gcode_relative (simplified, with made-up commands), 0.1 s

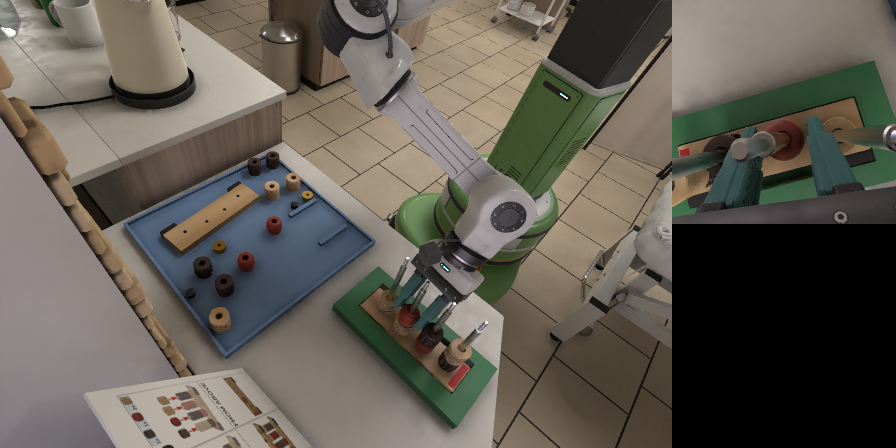R 702 338 809, 49 9 -86, 18 -98 0, 39. Base. Camera 1004 497 1366, -38 -52 -77, -88 47 11

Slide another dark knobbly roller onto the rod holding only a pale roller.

G91 G1 X-12.2 Y-3.1 Z6.1
